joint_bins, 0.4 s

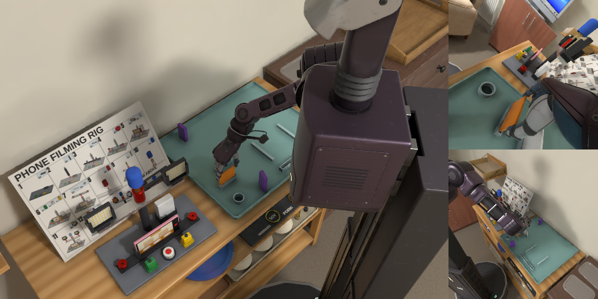R joints -17 47 -14 78 95 -39 -82, 290 -322 72, -1 1 -100, 65 76 0, 42, tips 13 3 105, 13 79 107, 6 37 61, -8 34 54, -18 33 49. Torso joints 877. Base. Camera 175 540 1184, 9 -65 -76, -99 -13 -1

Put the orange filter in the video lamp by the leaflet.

124 133 130 137 127 129 135 83 128 131 128 129 123 128 128 128 126 128 128 126 128 129 127 128 128 128 128
